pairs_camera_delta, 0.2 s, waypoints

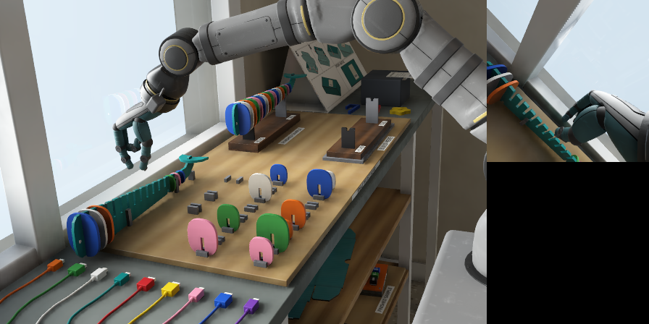R -182 2 1070, 6 95 32, -90 -9 43, 6, tips 13 26 105, 13 52 106, 5 36 63. Base. Camera 457, -6 -94 -34

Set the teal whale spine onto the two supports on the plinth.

position x=-13 y=+14 z=-24 grip=+1 thumb thumb_x=+0 thumb_y=+0 thumb_z=+0 index index_x=+0 index_y=+0 index_z=+0 middle middle_x=+0 middle_y=+0 middle_z=+0 | base forward=+0 left=+1 turn_left=+0.0
